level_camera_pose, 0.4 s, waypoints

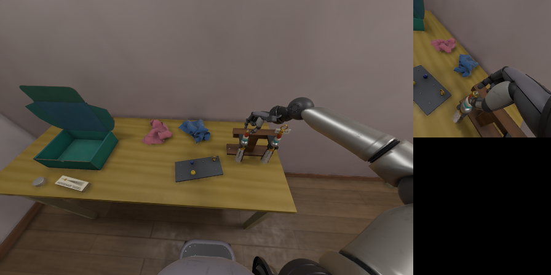R 178 421 408, -38 91 -14, -34 0 94, 13, tips 13 21 104, 12 58 106, 5 35 60, -8 34 55. Base. Camera 693, 0 76 65, 100 0 0
R544605352462591486466500594013t500500500i500500500m500500500r500500500 B500500500

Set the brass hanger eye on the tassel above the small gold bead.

R534597352468594489470501595013m500501501
